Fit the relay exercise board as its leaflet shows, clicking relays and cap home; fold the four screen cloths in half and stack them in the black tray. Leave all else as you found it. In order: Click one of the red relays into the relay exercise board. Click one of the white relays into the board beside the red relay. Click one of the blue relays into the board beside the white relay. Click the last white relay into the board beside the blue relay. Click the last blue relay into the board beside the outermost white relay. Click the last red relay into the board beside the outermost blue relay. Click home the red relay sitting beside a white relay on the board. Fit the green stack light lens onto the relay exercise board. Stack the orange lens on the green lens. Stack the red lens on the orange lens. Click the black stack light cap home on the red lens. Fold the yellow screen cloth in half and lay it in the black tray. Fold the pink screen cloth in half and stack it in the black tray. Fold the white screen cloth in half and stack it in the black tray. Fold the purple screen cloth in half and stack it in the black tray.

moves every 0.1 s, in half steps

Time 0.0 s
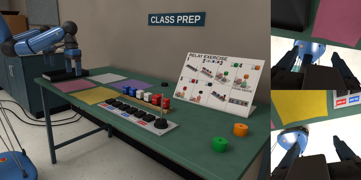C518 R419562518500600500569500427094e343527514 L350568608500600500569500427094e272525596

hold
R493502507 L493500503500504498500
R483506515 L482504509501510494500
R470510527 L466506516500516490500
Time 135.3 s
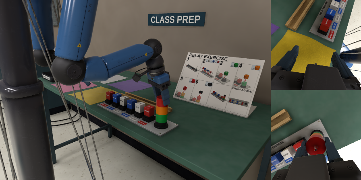C518 R531575451523597511543500410049e452528399 L443581540557574465448500414094e399532481

hold
hold
hold
hold
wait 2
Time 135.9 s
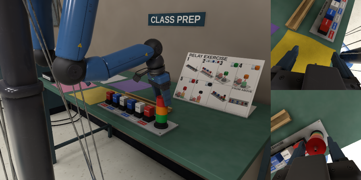C518 R531576451523597511543500410063e452528399 L443581540557574465448500414094e399532481

hold
R500488500 L505490507500494500500
R500472500 L511480515500486500500
R502456502 L518470520500478500500
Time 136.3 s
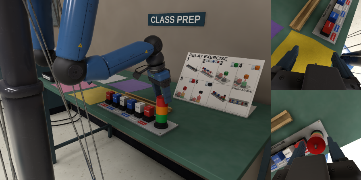C518 R531571451523597511543500410063e453528399 L444578542560574470455500411094e399532481

R504446503 L521462527500472500500
R506444509 L524458532500470500500
R511450517502498498503 L524458530500470500500
R516458530503492495500 L524458530500468500500
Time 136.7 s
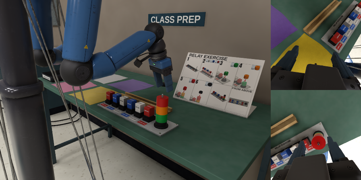C518 R533560454525596513544500410063e457530402 L450569549565575484476500403094e398532480

R522464541506488491500 L522458531500468500500
R525468548508488489500 L524458532500470500500
R527470549508490491503 L526458534500470498500
R524470550506488491500 L527456534500470498500
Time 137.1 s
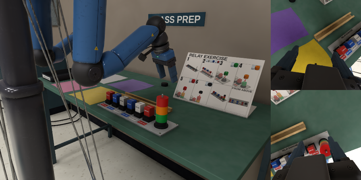C518 R538553464530593520552501415067e464532406 L455559556567574500500500400094e397532480

R524470550508488489500 L531452537500470500500
R527470549508488489500 L533450538502468500500
R527470549508488491500 L533450538502468500500
R524468550508488491503 L533450538500470498500
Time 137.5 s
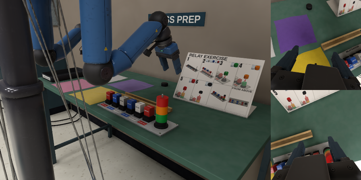C518 R544546475534590528560502420070e471533411 L462548564564575516524500403094e397532484

R525468548508488489500 L535450538500470498500
R525468548508488489500 L533452538500470500500
R525468548506488491500 L531450537500470500500
R525470548506488491500 L531450537500470500500
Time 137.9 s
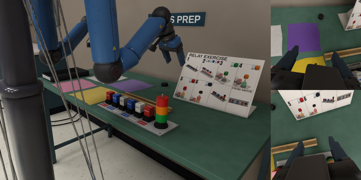C518 R549539486538585536567501426070e478533418 L469538573559575530545500411094e400533493

R524470550508488489500 L533450538500470500500
R524468550508488489500 L533450538500468498500
R525468546508490491503 L529452535500470498500
R519476537506492493500 L525462528500476500500
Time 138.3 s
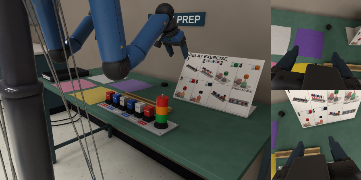C518 R555533497540580544573500432070e484532424 L476527581551574543564500424094e408532503

R513482527505494495500 L518472520500484500500
R505490513503496496500 L508484510500492500500
R501496504
R498498500
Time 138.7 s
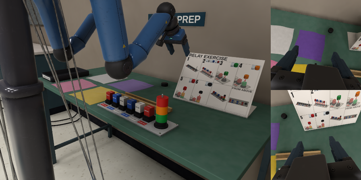C518 R556531500541579546575500434073e486531426 L478524583549574546569500427094e411531507

hold
hold
hold
B500501500
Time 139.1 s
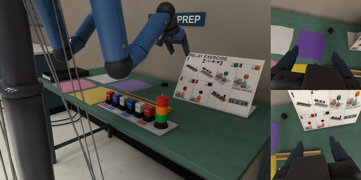C518 R556531499541579546575500434073e486531426 L478524583549574546569500427094e411531507

B502507500
B505518500
B508530500
B511541500
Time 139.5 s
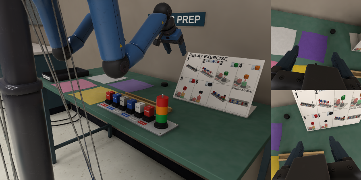C518 R552531506541579546575500434073e483531433 L474524590548574546569501427094e408531513

B513550500
B515557500
L497502505500500500500 B515559500
B516559500
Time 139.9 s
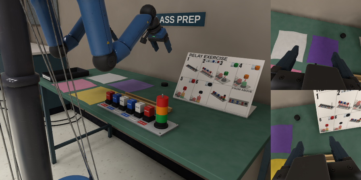C518 R538531531541579546575499434073e470531454 L460525615549574546569500427094e395531535

B515556500
B514552500
B511544500
B509534500
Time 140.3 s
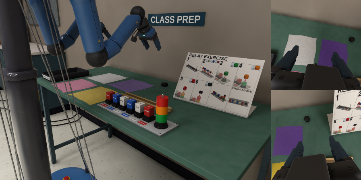C518 R527531551541579545575499434073e459531475 L449525634549574546569500427094e384531555

B506522500
hold
hold
L507494487
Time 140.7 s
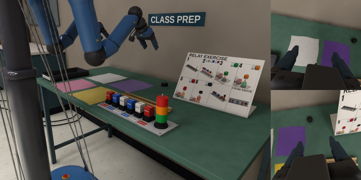C518 R526531554541579546575499434073e456531480 L448525637549574546569500427094e381531561

hold
hold
hold
hold
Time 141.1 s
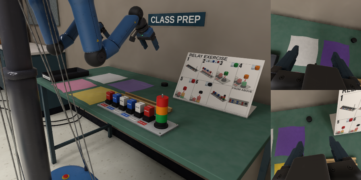C518 R526531553541579546575500434073e456531480 L448525637548574546569500427094e381531560

hold
hold
hold
R501502496 L501500496
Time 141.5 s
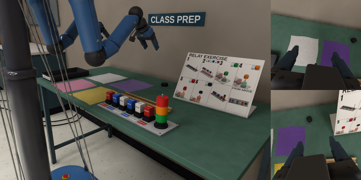C518 R526531553541579546575500434073e456531480 L448524636548574546569500427094e381531560

R500508502e500510500 L500508502e500510500
R497518504e502520500 L497520504e500520500
R498528502e502532500 L498530502e500532500
R500538500e500538500 L500538500e500538500
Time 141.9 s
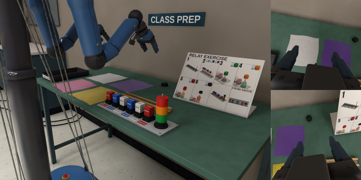C518 R526536553541579546575500434073e456535480 L448530637549574546569500427094e381535560

R502548498e496542497 L502548498e496542497
R500552498e495542495 L502552498e495542493
R500546500e496542497 L500546498e496542497
R498540500e500540500 L498540500e500540500
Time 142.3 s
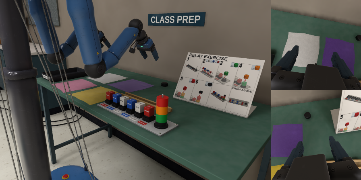C518 R526547553541579546575500434073e455545479 L448541636548574546569500427094e380544559

R498540500e500540500 L498538502e500540500
R500538500e500540500 L500536502e502540502
R500538500e502540500 L500538500e502540502
R500540500e500540500 L500540498e500540500
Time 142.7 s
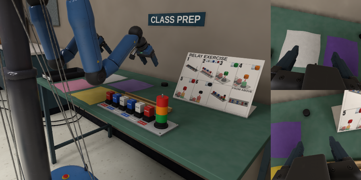C518 R526556553541579546575500434073e455554479 L448549637548574546569500427094e381553560

R500540500e500540500 L500540498e500540500
R500540500e500540500 L500540500e500540500
R500540500e500540500 L500540500e500540500
R500536500e502540500 L500536500e502540502
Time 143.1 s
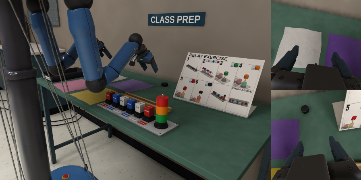C518 R526565553541579546575500434073e455562479 L448558637548574546569500427094e380562559

R500540500e500540500 L500538500e500540500
R500538500e500540500 L500538500e500540500
R498538498e500540500 L498540500e500540500
R498538500e500540500 L498540500e500540500
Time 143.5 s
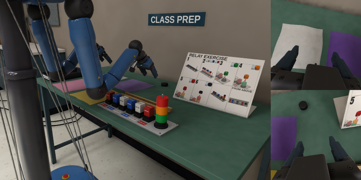C518 R526574553541579546575500434073e456571479 L448567637548574546569500427094e380571559

R500538500e500540500 L500538500e502540500
R500536500e502540502 L500536500e502540502
R500532500e503540505 L500530500e505540505
R500522500e505532505 L500522500e505532507
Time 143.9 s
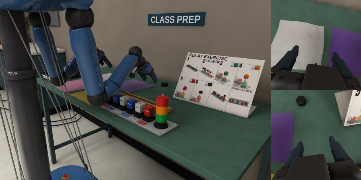C518 R526581553541579546575500434073e456580480 L448575637548574546569500427094e381580560

R500510500e504516503 L500510500e504516503
hold
hold
hold
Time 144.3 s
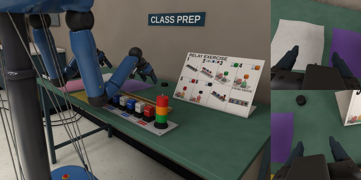C518 R526582553541579546575500434073e456582480 L448575637549574546569500427094e381582561

hold
R502502502
R508502512498500502500
R515504526497500504500
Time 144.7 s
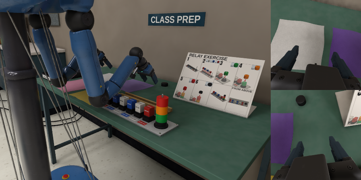C518 R527582555540580545575500434073e457582481 L448575637548574546569500427094e381582560

R523510544495500505500
R531512556493498505500
R534512560492498507500
R534512560492498507500
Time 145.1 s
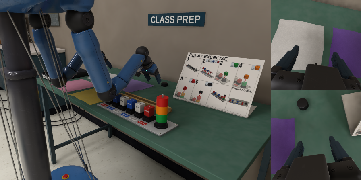C518 R534585567536584541575500434073e466578491 L448575637548574546569500427094e381582560

R535512558492498507500
R535510558492500507497
R534510560492500507497
R532512560492498507500
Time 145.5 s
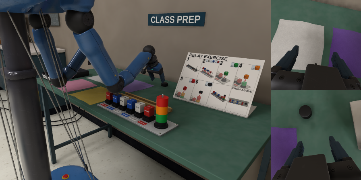C518 R542588581531588536576499435073e475571503 L448575637548574546569500427094e381582560

R532512560494498507500
R534510560495498505500
R535510558493500505500
R535510558492500507500
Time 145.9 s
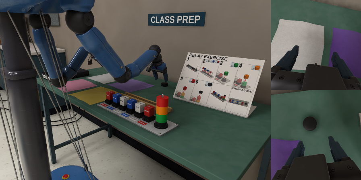C518 R549591594527591531576500435070e483561515 L448575637548574546569500427094e381582560

R534510560492498507500
R532510560494498507500
R527508549495500505500
R520506533
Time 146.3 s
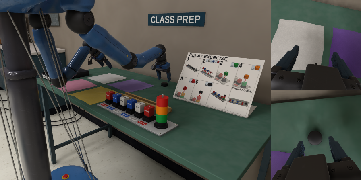C518 R556593606522594526577500436070e492544527 L448575637548574546569500427094e381582560

R509502516500498500500
hold
R500498500500500500500
hold
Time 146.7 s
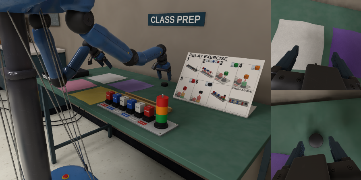C518 R556593607522594526577500436070e494541529 L448575637548574546569500427094e381582560

R500500500
hold
hold
R500510500
R500522500500500500497
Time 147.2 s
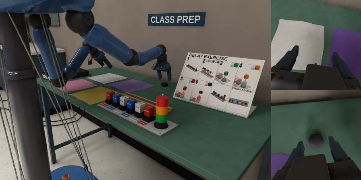C518 R556594607522594526577500436070e494540529 L448575637548574546569500427094e381582560

R500532502500500500496
R500540502
R500536502
R500524502500500500497
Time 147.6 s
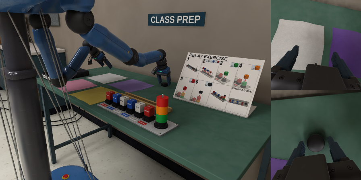C518 R556602607522594526577500436066e494539530 L448575637548574546569500427094e381582560

R500510502
R500502500
hold
hold
R500500500500500500497
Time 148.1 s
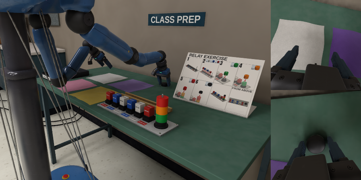C518 R556604607522594526577500436063e494538530 L448575637548574546569500427094e381582560

hold
R500500500500500500497
hold
R498498498500500500497
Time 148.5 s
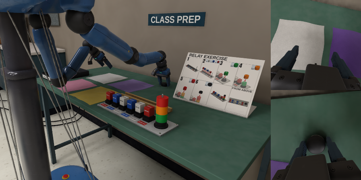C518 R557604608522594526577500436057e494538530 L448575637548574546569500427094e381582560

hold
R500500500500500500497
hold
R500498500500500500497
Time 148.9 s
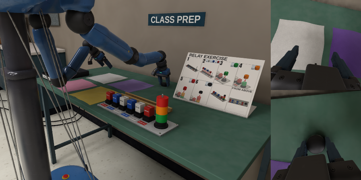C518 R556604607522594526577500436051e494538530 L448575637548574546569500427094e381582560

hold
hold
R500500500
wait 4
R500500502
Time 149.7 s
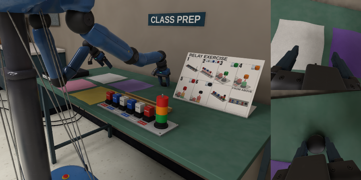C518 R556604607522594526577500436050e494538530 L448575637548574546569500427094e381582560

hold
hold
hold
R500498500 L500498500
R498490500e498494498 L500490500e500490500
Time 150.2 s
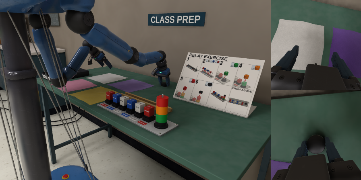C518 R556604608522594526577500436050e494538530 L448575637548574546569500427094e381582561

R500478500e498482498 L500478500e500478500
R500466500e500468498 L500468498e498468498
R500458498e500464498 L498460498e500462500
R500450498e498466498 L498450500e503458505
